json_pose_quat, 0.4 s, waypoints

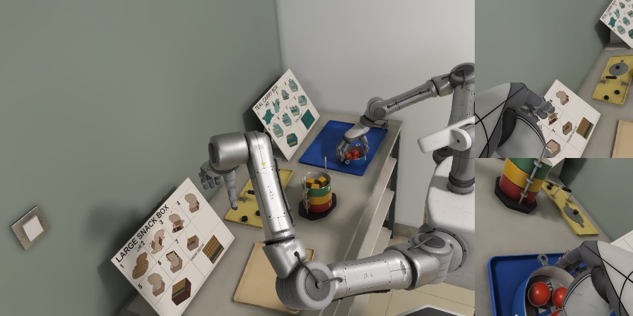R 496 -471 839, 0 0 -100, 76 65 0, 104, tips 9 -8 133, 25 113 134, 7 115 134, -12 113 131. L 603 349 1251, 0 -1 -100, -87 50 0, 104, tips 9 10 133, 25 -112 135, 7 -113 135, -11 -113 131. Base. Camera 28 1085 1995, 47 -68 -56, -87 -48 -15
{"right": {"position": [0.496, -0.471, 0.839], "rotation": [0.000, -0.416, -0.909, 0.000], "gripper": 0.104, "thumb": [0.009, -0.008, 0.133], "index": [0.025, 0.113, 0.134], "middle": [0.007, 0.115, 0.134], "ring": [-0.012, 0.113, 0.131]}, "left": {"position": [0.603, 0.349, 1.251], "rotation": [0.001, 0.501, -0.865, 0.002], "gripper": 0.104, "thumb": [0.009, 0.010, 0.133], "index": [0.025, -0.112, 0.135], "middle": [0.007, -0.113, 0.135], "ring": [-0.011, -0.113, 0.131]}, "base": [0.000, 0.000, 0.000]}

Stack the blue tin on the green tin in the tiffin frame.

{"right": {"position": [0.498, -0.451, 0.911], "rotation": [0.000, -0.422, -0.906, -0.001], "gripper": 0.091, "thumb": [0.008, 0.007, 0.135], "index": [0.024, 0.105, 0.136], "middle": [0.007, 0.108, 0.135], "ring": [-0.011, 0.108, 0.132]}}
